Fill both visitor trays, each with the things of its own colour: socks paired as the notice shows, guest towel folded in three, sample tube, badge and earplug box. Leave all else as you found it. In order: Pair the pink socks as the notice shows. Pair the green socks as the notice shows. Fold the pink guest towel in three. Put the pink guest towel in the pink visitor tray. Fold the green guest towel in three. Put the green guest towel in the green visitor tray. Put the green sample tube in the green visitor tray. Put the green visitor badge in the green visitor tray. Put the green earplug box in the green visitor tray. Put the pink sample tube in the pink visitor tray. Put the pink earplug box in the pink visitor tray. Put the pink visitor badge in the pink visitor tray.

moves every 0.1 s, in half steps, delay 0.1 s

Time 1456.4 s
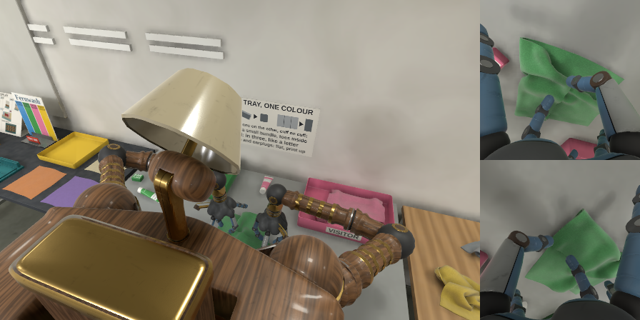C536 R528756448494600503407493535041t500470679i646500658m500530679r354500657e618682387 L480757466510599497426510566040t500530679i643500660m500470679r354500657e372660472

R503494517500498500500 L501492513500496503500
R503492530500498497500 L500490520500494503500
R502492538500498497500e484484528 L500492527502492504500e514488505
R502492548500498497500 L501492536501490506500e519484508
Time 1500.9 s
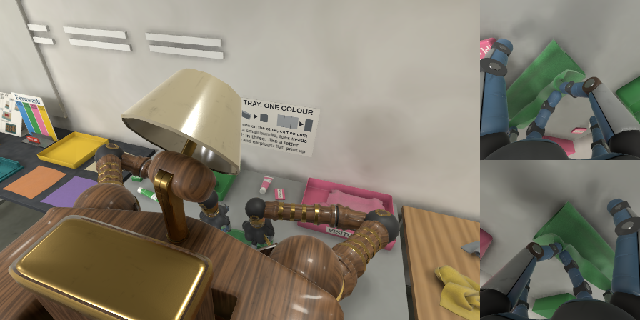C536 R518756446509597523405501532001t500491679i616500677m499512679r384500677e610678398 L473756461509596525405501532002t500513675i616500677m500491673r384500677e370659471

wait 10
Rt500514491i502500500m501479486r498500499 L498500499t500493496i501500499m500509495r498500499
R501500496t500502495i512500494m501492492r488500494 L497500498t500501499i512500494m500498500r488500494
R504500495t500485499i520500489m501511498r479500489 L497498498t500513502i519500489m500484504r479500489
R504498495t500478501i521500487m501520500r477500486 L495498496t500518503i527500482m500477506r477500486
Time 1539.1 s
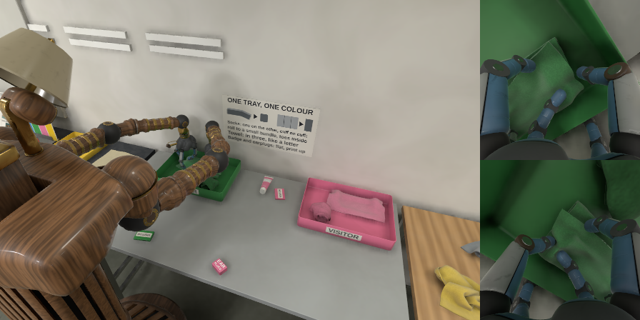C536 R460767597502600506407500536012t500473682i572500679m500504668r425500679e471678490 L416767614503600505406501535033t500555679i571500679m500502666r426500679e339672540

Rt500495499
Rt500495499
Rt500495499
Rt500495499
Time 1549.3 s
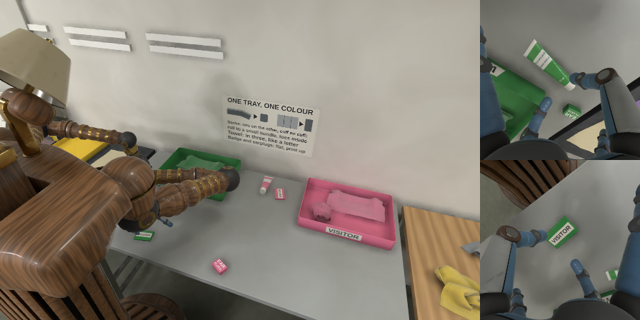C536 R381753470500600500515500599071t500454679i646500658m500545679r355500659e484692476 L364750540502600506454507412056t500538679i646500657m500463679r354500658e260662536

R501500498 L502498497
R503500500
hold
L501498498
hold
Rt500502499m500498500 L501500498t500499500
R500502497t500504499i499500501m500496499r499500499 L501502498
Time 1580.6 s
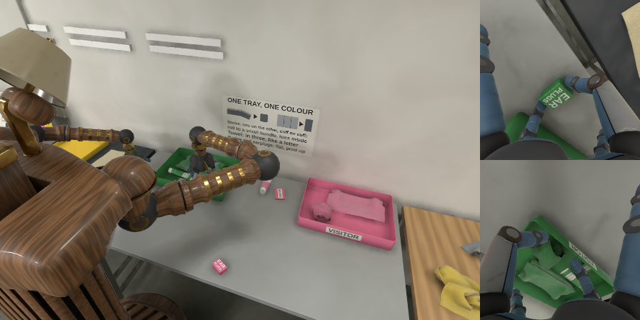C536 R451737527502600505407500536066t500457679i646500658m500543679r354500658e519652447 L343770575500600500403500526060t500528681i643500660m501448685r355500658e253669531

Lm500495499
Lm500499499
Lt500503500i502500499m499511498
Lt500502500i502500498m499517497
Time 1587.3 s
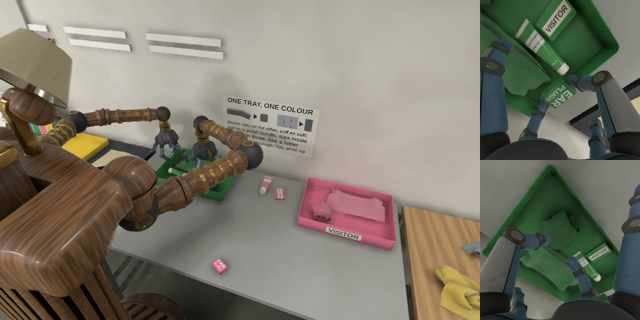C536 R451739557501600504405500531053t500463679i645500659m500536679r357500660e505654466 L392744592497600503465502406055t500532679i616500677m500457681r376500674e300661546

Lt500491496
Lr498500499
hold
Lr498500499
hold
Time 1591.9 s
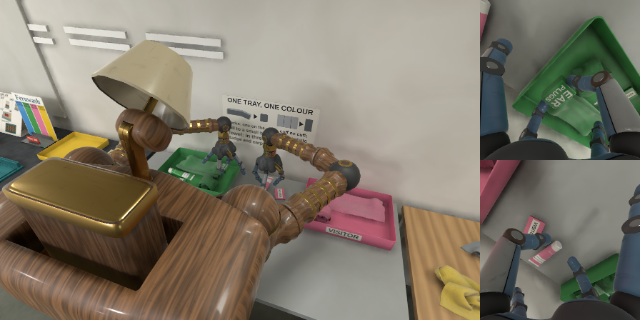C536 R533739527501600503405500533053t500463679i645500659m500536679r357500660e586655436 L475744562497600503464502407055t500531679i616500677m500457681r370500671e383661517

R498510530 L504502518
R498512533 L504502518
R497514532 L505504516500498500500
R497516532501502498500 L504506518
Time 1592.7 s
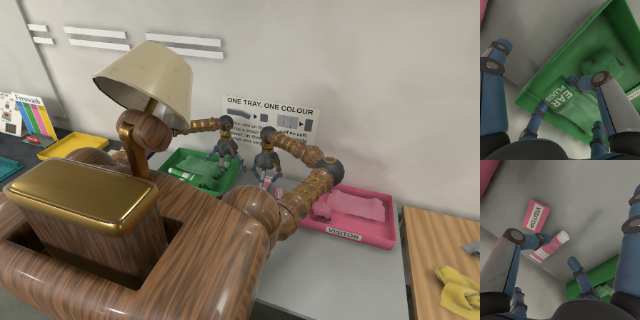C536 R533746541501600503406500533053t500463679i645500659m500536679r357500660e576659446 L477747571497600502464501407055t500531679i616500677m500457681r370500671e390663516

R498524523 L502512511e527502500
R498526523 L502514511e524510498
R499528522500500500500 L503520510500500500500
R500528520 L500524510
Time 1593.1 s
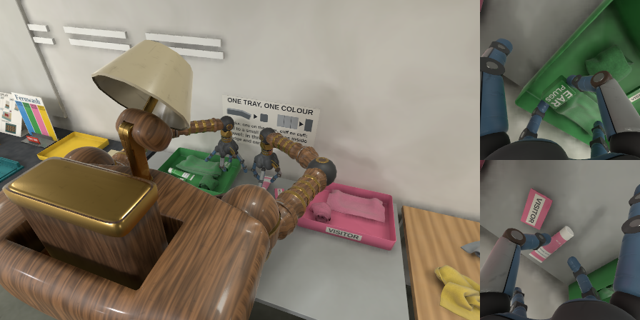C536 R533752548501600503406500533053t500463679i645500659m500536679r357500660e571662450 L478750574497600502464501407055t500531679i616500677m500457681r370500671e393664516

R500532517 L500528507
R499532512 L500532503
R498530506 L500532500500500500500
R500528500 L498530499
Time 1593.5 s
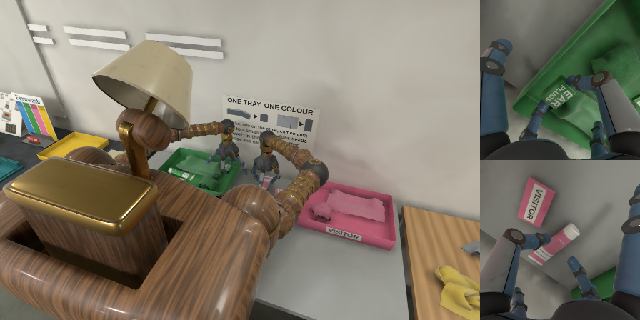C536 R533759552501600502406500533053t500463679i645500659m500536679r357500660e566667453 L479757576497600501464500407055t500531679i616500677m500457681r370500671e396668516

R498522499 L500530497501500498500
R498518499 L500528497
R500514497 L498518499e517510497
R500508497 L500512497e518506498
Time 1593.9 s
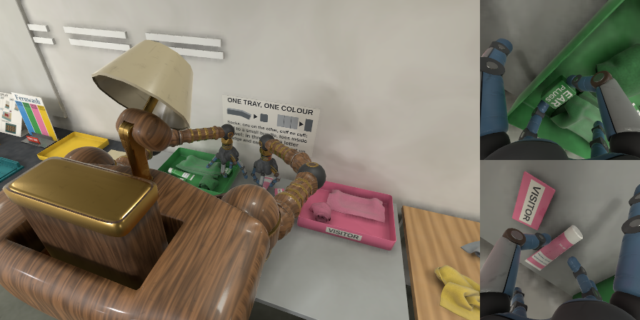C536 R533765553501600503406500533053t500463679i645500659m500536679r357500660e564671453 L479764576498600501465500406055t500531679i616500677m500457681r370500671e397672515

R501502498 L500504497
R500500497
hold
L500498497
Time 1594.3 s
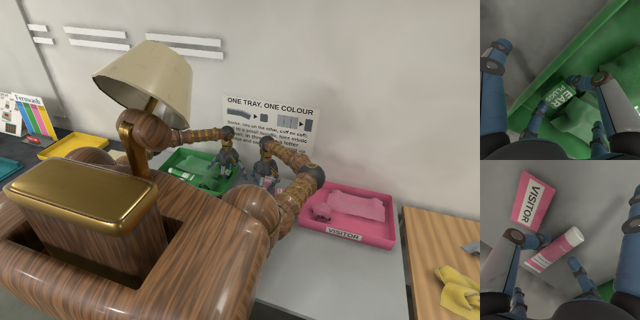C536 R533766552501600503406500533053t500463679i645500659m500536679r357500660e564672453 L479766576498600501465501407055t500531679i616500677m500457681r370500671e397673515

hold
hold
hold
L501498496
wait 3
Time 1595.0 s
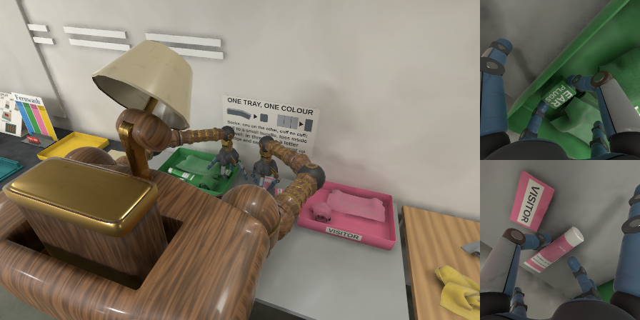C536 R533766552501600503406500533053t500463679i645500659m500536679r357500660e564672453 L479766576498600501465501407055t500531679i616500677m500457681r370500671e397673515

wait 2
R500500500500502500500 L500500497
R500504500 L498502499498500499500
R498504499 L498504499
R500504500 L500504497
R500504500 L500502497
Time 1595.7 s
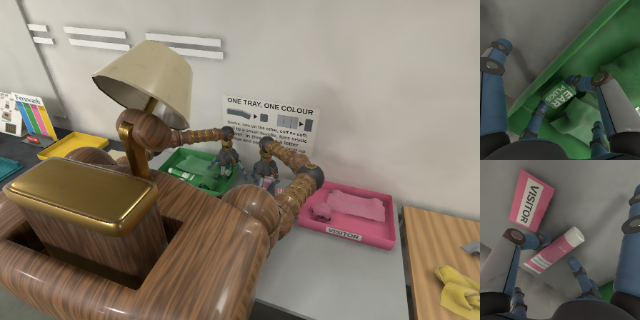C536 R533767553501600503406500534053t500463679i645500659m500536679r357500660e563672453 L479767576498600501464500407055t500531679i616500677m500457681r370500671e398673514

R500506500500502500500 L500502497
R502506501 L498504496
R500504500e484504508 L498504496
R498504499e483502513 L498504499
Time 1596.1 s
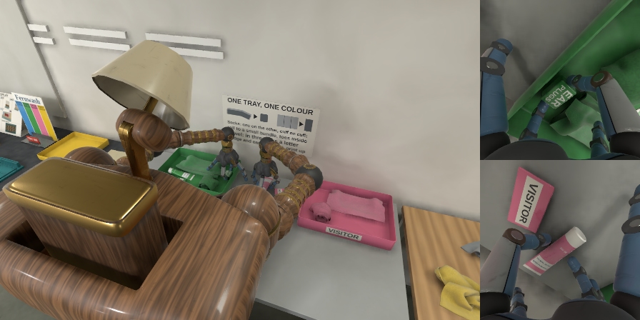C536 R533769554501600502406500535053t500463679i645500659m500536679r357500660e562673454 L479768576498600501464500407055t500531679i616500677m500457681r370500671e398674514

R500504500500502500500 L498502499
L500502497
R498500499
R500500497 L500498497498500499500
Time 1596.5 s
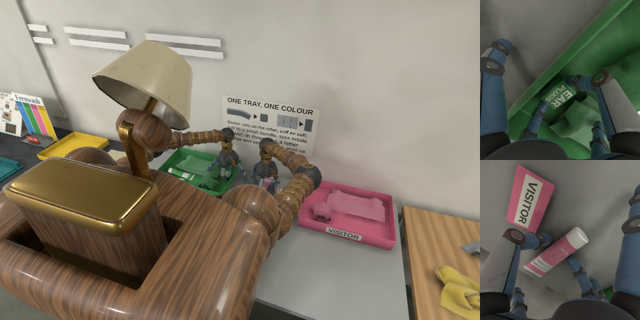C536 R533770554501600502407500536053t500463679i645500659m500536679r357500660e561673455 L479769576498600501465500406055t500531679i616500677m500457681r370500671e398675514

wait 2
L500498497
hold
Rt500505500m500494500r497500497 Lt500496498m500507498r499500499
Rt500511500m500489500 Lt500500499m500501500r499500500
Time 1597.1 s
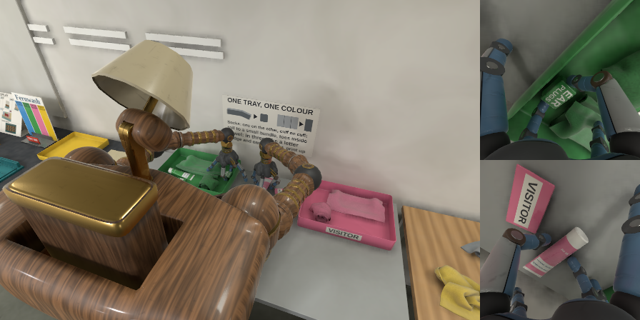C536 R533771554501600502407500536053t500463679i645500659m500536679r357500660e561673455 L479769576499600500465499406055t500531679i616500677m500457681r370500671e398675514

Rt500512500m500488500 Lt500501500m500499500
Rt500512500m500488500 Lt500501500m500498500r499500499
Rt500501499m500496498 Lt500502500m500498499
Rt500504496i498500502m500491494r499500499 Lt500503500m500497499r502500501
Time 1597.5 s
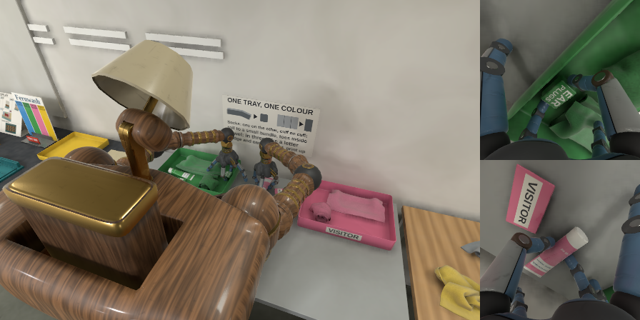C536 R533770554501600502407500536034t500474680i645500659m500527680r358500661e561673455 L479769576499600500465499406059t500533679i616500677m500455682r371500671e398675514

Rt500508494i494500505m500486491r503500503 Lt500510500i512500494m500496499r493500495
Ri490500508r507500505 Li517500491m500499499r488500491
Rt500510495i491500507r508500506 Li517500490m500502499r486500489
Ri492500506r508500505 Li516500489m500505499r489500492
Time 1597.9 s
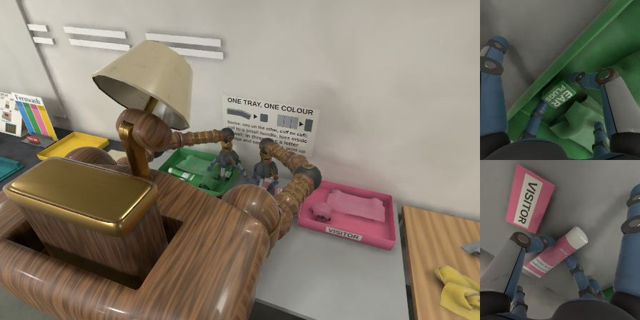C536 R533771554501600502407500536032t500473678i640500663m500525678r362500664e561673455 L479769576499600500465499406070t500541679i625500673m500452680r366500667e398675514

Ri492500506r508500505 Li514500490r493500494
Ri492500505r508500505 Lm500503499
Rr508500505 Li507500495
Ri498500501r508500505
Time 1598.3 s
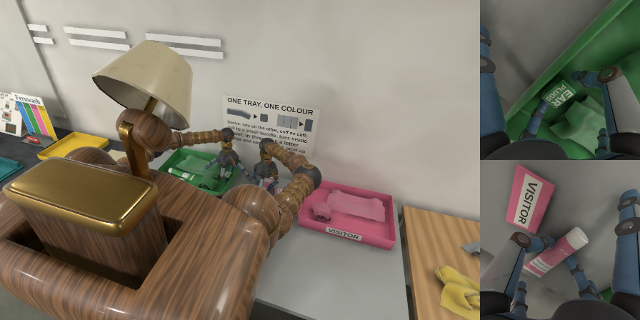C536 R533771554501600502407500536032t500473678i630500670m500526678r372500671e561673455 L479769576499600500465499406068t500543679i643500660m500456680r355500659e398675514

Ri496500502 Lt500499500
Ri495500503 Li501500499
hold
Ri496500502 Li502500498
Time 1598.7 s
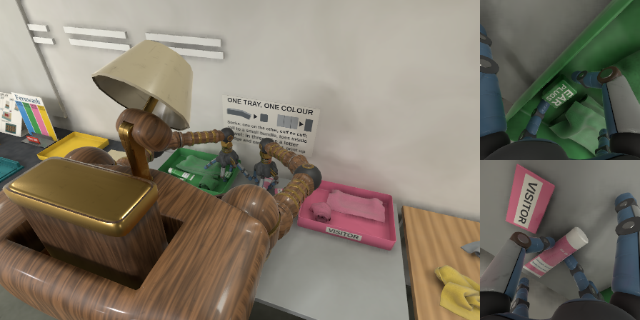C536 R533771554501600502407500536032t500473678i625500673m500526678r379500675e561673455 L479769576499600500465499406066t500543679i644500659m500457679r355500658e398675514

hold
hold
Ri498500501 Li503500497
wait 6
R500496497
hold
hold
hold
R500484497 L500486497t500495500i502500498m500505500
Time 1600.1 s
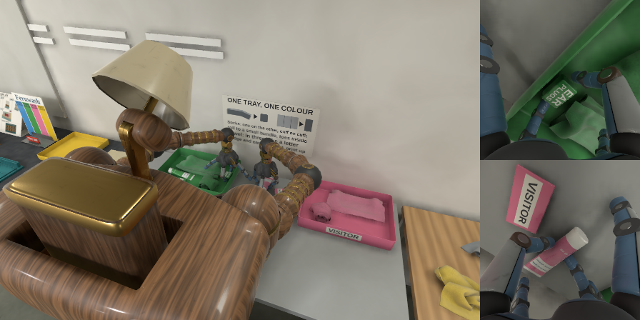C536 R533771554501600502407500536032t500473678i619500676m500526678r379500676e561673455 L479769576499600500465499406066t500542679i644500660m500457679r355500658e398675514

R500470497 L500470500502498501500t500496498i501500499m500505498r500500501
R501454496 L500454500t500497500i502500498m500502500r499500499
R503442490500498500500 L498442499t500498499m500502499e506472505
R511430481500488500500 L492426494500502500500t500495499i501500499m500506499r502500502e491462506
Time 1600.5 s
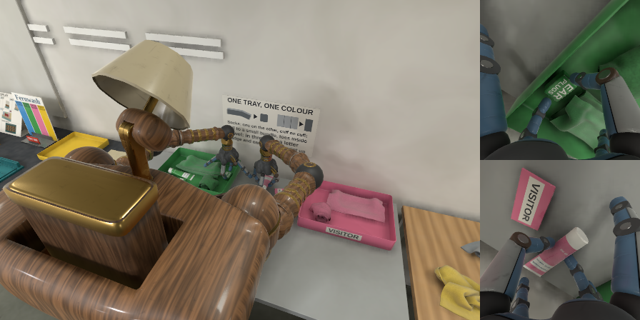C536 R533765554501600502407500536032t500473678i619500676m500526678r379500676e563671454 L479764577498600501465500406058t500538678i643500661m500461678r354500657e397672515

R520422472500478500500 L485416489500504497500t500499500i503500497m499500500r498500498e477458508
R525432469500474500500 L477428484t500497499i502500498m500505499r498500498e469470505
R524452470498472499500 L471448479498504499500t500502501i505500496m500498501r497500497e464480501
R519472474497470500500 L464472474498506499500t500502501m500499501r496500496
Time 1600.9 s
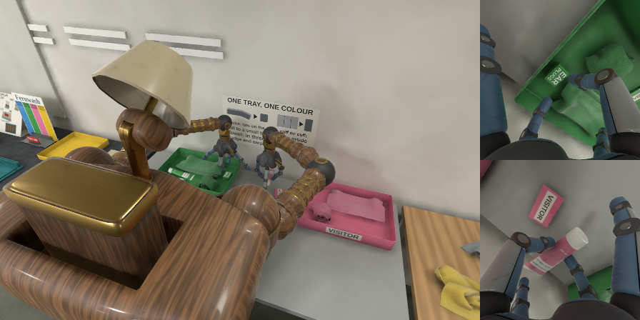C536 R537750549501600503403500522032t500474678i619500676m500526678r379500676e572662449 L476748575499600501464501407053t500536678i642500662m500463678r357500660e389663516

R514484481499470502500e513494489 L457486467497508500500
R512488484500470500500e508492496 L450490459497508500500
R512490484500470500500e507498493 L442490453500508500500
R509490484499470502500e506502492 L435492446500508500500
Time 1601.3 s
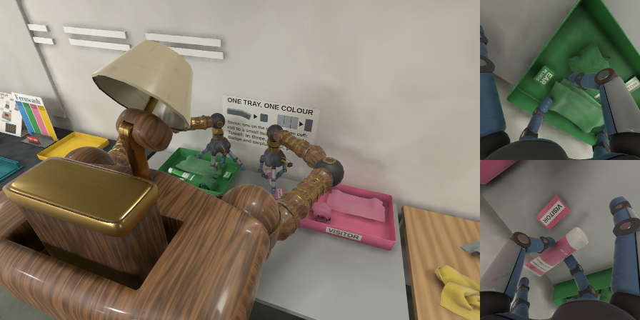C536 R541746544500600503400501499032t500474678i619500676m500526678r379500676e577659445 L467743568500600501459500409056t500537679i646500657m500463679r358500661e376661516

R511490485500470500500 L432492441497508500500
R508494486498470499500 L427496437497508500500
R507494487500470500500 L425496436497508500500
R507494490500472500500 L425496436497508500500e423498474
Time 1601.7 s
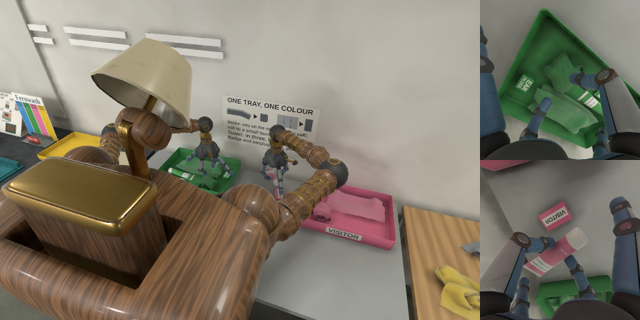C536 R543744541500600502403500475032t500474678i619500676m500526678r379500676e580658442 L452742556500600501453501412056t500538679i646500657m500462679r358500661e357660512

R507494490500472500500e500500500 L425498436497508500500e427496472
R505494489500470500500i499500500m500488495e500496500 L426498439499508502500e427498467
R504494491500470500500e500498500 L427496440499508502500e436498466
R503498490500474500500e499504502 L431500442496508502500e437500464
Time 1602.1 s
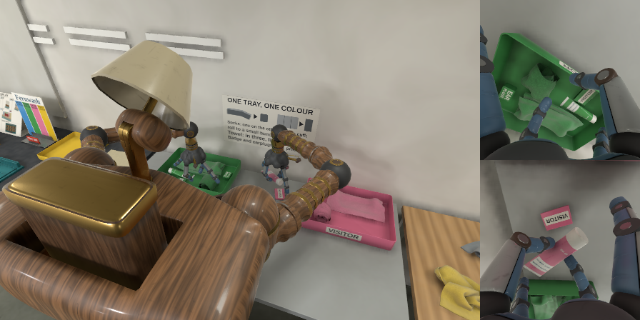C536 R544743540499600502411500454032t500474678i619500676m500526678r379500676e582658441 L435741542500600502447502415056t500538679i646500657m500462679r358500661e338659505

R503496492500478500500i497500501e499504502 L434500445497508500500e441498462
R503496492500480500500e498502503 L435502446497508500500
R504496491500482500500 L436502449499508502500
R504496491500482500500 L436502449499508502500
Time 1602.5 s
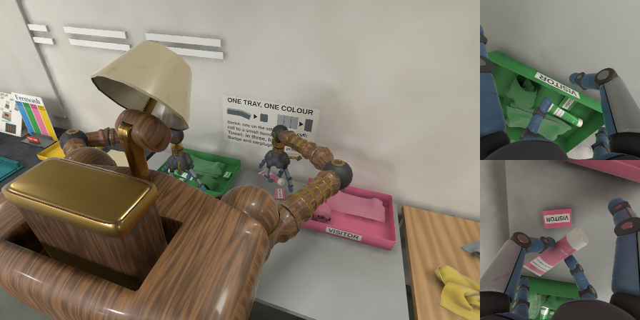C536 R545743538499600502422500438032t500474678i616500677m500526679r379500676e582657440 L420742530500600501442501419056t500538679i646500657m500462679r358500661e322658495

R503496492500482500500 L437504447497508500500
R501498491500482500500 L437508447497508500500e451496452
R501498491500482500500 L436508449499508502500
R503498492502482501500 L436508449499508502500
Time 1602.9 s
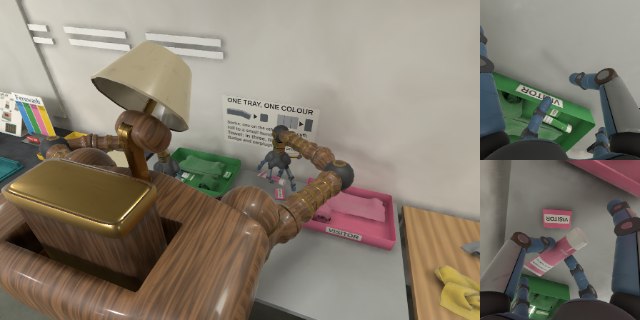C536 R545743537499600502431500428032t500474678i616500677m500526679r379500676e583657439 L406743519500600501437501423056t500538679i646500657m500462679r358500661e308658484

R503498492502482501500 L436510449499510502500
R502496494500482500500 L435510450499510502500
R502498494500482500500 L436512449499508502500e455496436
R502498494500484500500 L436514449500508500500e459494431
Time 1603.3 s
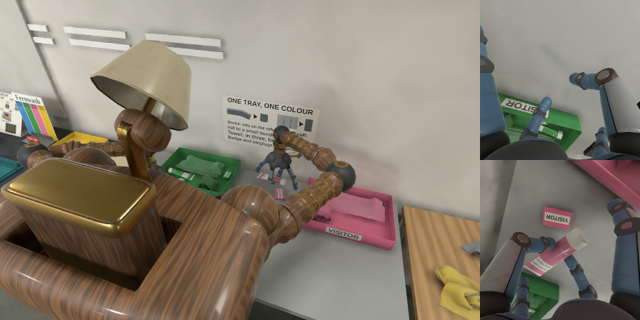C536 R545743536498600502442500418032t500474678i616500677m500526679r379500676e584658438 L391745509500600501431500427056t500538679i646500657m500462679r358500661e296657469

R502496494500484500500 L438514450500508500500e462490430
R502496494500482500500e495498506 L436514449499508502500
R502498494500482500500 L438516450499508502500
R501496496500484500500 L444514457500508500500
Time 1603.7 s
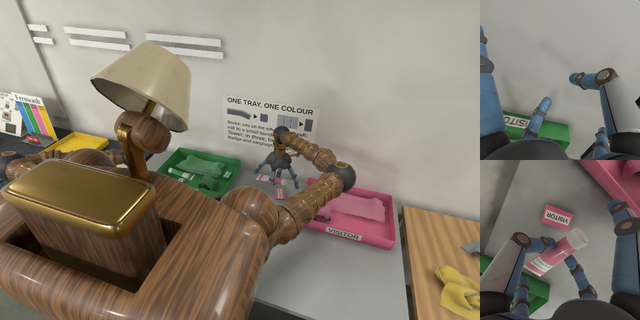C536 R545743535498600501454500411032t500474678i615500677m500526679r379500676e585658437 L376749498500600501427500432056t500538679i646500657m500462679r358500661e286655451

R499502494500488500500 L453514463498506499500
R502498497500490500500 L464508471499504502500
R502498497500494500500 L475506480
L488502489
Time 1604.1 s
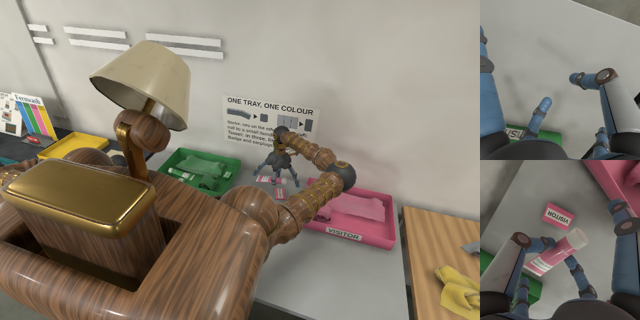C536 R545742534498600501463500407032t500474678i615500677m500526679r379500676e585657437 L365752490500600501423500436056t500538679i646500657m500462679r358500661e280654436

R501498498500498500500
hold
hold
hold
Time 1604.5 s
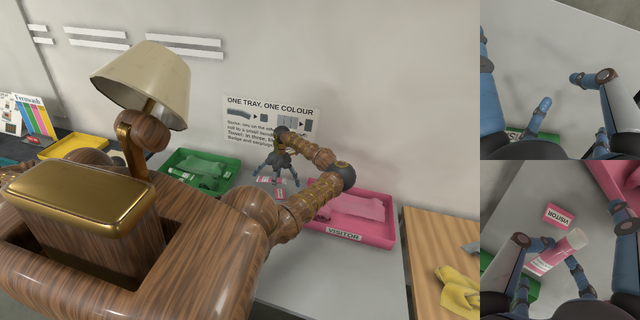C536 R546743535498600501465500406032t500474678i615500677m500526679r379500676e585657437 L364753489500600500423500436056t500538679i646500657m500462679r358500661e280653434

B500496500
B499489500
B498480500
L506494495500502500500 B498472499
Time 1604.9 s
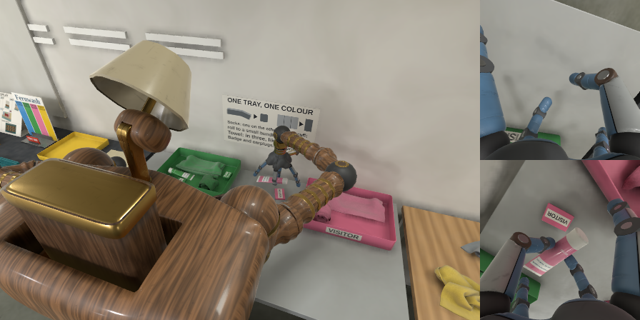C536 R547742534498600501465500406032t500474678i615500677m500526679r379500676e586657436 L365753488500600500423500436056t500538679i646500657m500462679r358500661e282653433

B497465499
R504498495500500503500 B496459500
R500498497 B496453500
B496447500
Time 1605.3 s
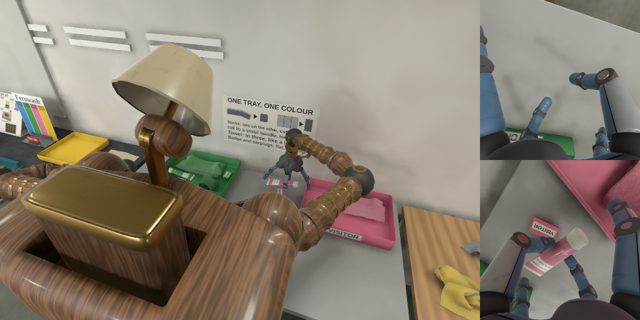C536 R561743527498600501465500406032t500474678i615500677m500526679r379500676e600658429 L380752482500600500423500437056t500538679i646500657m500462679r358500661e295653427

Rt500509496m500487493 B495442500
B495438499
L502498497 B495435499
B495433500
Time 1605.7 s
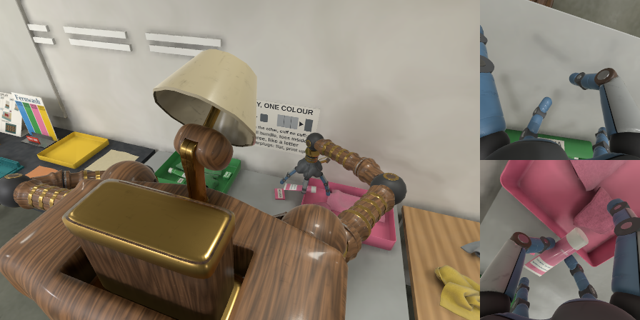C536 R584743516497600501465500406032t500474678i615500677m500526678r379500676e623658418 L403753471500600500423500437056t500538679i646500657m500462679r358500661e318653417

B494431500
B494431499
B494431499
B494433499
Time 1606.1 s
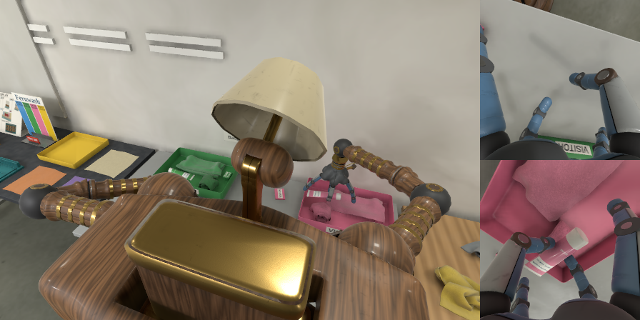C536 R612743503497600501465500406032t500474678i615500677m500526678r379500676e651658405 L430753458500600500422500437056t500538679i646500657m500462679r358500661e346653404

B495435500
B495439500
B495443500
B496448499
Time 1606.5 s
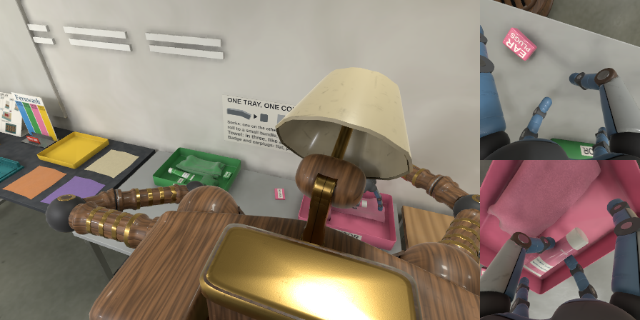C536 R639743490497600501465500406032t500474678i615500677m500526678r379500676e677658393 L457752445500600500422500437056t500538679i646500657m500462679r358500661e372653391

B497453499
B497460500
B497467500
B498474500
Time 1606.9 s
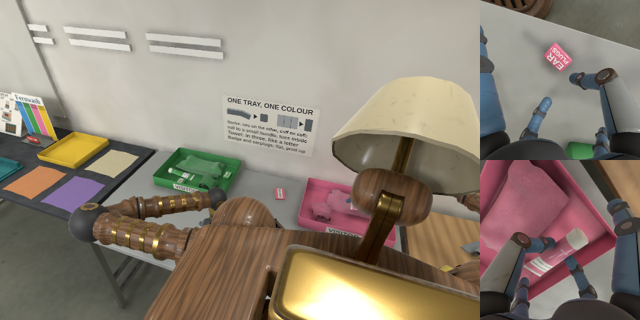C536 R658743481497600501465500407032t500474678i615500677m500526678r379500676e697658384 L477752437500600500422500437056t500538679i646500657m500462679r358500661e391653383

B498481500
B499490500
hold
hold
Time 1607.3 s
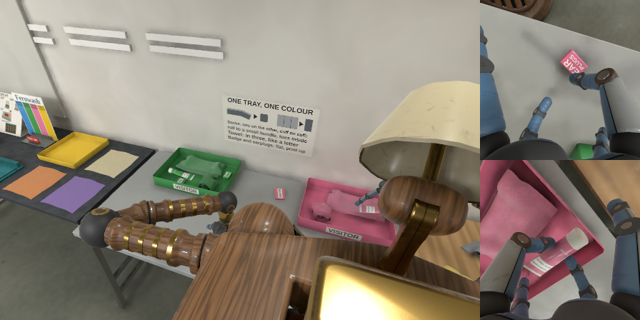C536 R666743477497600501465500407032t500474678i615500677m500526678r379500676e704658380 L484752433500600500422500437056t500538679i646500657m500462679r358500661e399653379

hold
hold
hold
R501502498 L499500492
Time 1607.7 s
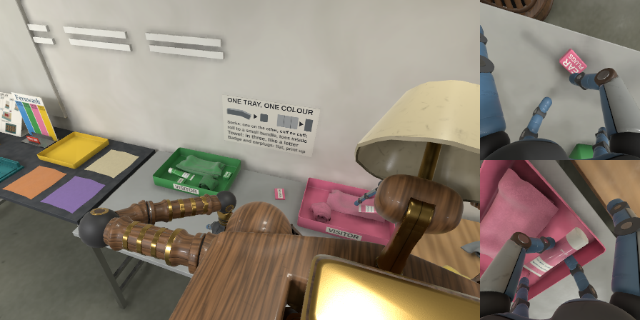C536 R665742478497600501465500407032t500474678i615500677m500526678r379500676e704658380 L484753433500600500422500437056t500538679i646500657m500462679r358500661e399653379

R499508502 L491504489
R495514504 L485508484
R494518505 L481510482e495476486
R494524505 L479512478500498500500e500452497
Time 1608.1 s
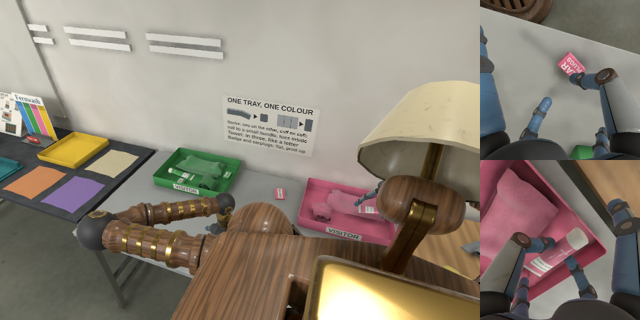C536 R665745478497600501464500407032t500474678i615500677m500526678r379500676e703659381 L482754431500600500422500437056t500538679i646500657m500462679r358500661e398654376

R496528505 L480514476e500452497
R498532503 L484514481e502464501
R497532500 L486514485500498500500e504476505
R497530500 L491514489e501484506
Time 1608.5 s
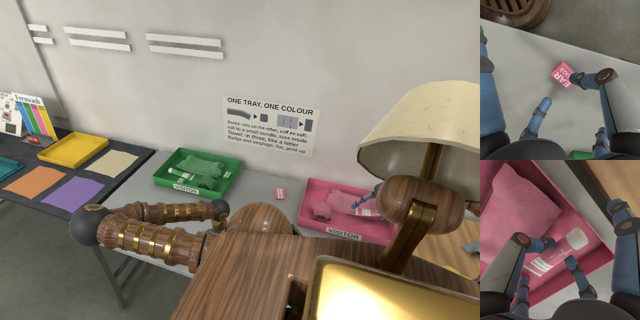C536 R664751480497600500465499407032t500474678i615500677m500526678r379500676e701663383 L477757427500600500423500436056t500538679i646500657m500462679r358500661e398644374

R497532500 L494516491e503488512
R500532500 L496516492e504492515
R501532498 L496514492e505492516
R501528498 L497514493e502500511
